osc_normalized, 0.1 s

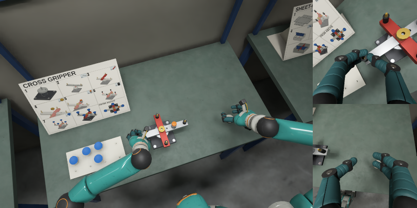R 466 -301 171, 62 8 -78, 13 -99 0, 36, tips 0 -27 146, 12 26 146, -12 26 147. L 502 109 125, 61 -8 -79, -54 -78 -33, 3, tips 0 13 145, 12 -1 144, -12 -15 147. Base. Camera 198 133 1108, 39 -13 -91, -30 -95 1

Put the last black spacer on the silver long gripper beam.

[0.000, 0.000, 0.000, 0.000, 0.000, 0.000, 0.42, 0.000, 0.000, 0.000, 0.000, 0.000, 0.000, 0.000, 0.000, 0.000, -0.003, 0.001, -0.001, 0.000, 0.000, 0.000, 1.00, 0.000, 0.000, 0.000, 0.000, 0.000, 0.000, 0.000, 0.000, 0.000, 0.000, 0.000, 0.000]
